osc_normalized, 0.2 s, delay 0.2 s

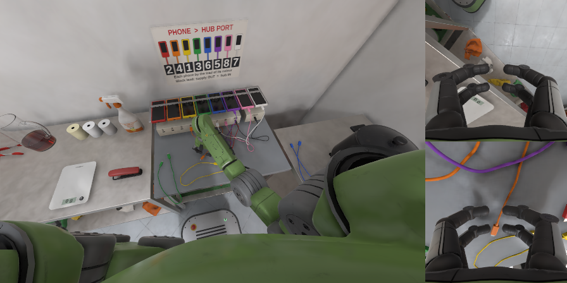R 482 -50 11, 0 0 -100, -50 -86 0, 20, tips 19 -18 131, 18 18 131, -18 18 131, -18 -18 131. L 176 555 103, 0 0 -100, -71 71 0, 21, tips 18 18 131, 18 -18 130, -18 -19 130, -18 19 131. Base. Camera 99 -12 738, 52 -11 -85, -20 -98 0

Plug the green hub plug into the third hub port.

[0.000, 0.000, 0.000, 0.000, 0.000, 0.000, 0.69, 0.000, 0.000, 0.000, 0.000, 0.000, 0.000, 0.000, 0.000, 0.000, 0.000, 0.000, 0.000, 0.000, 0.000, 0.000, 0.000, 0.000, 0.000, 0.68, 0.000, 0.000, 0.000, 0.000, 0.000, 0.000, 0.000, 0.000, 0.000, 0.000, 0.000, 0.000, 0.000, 0.000, 0.000]
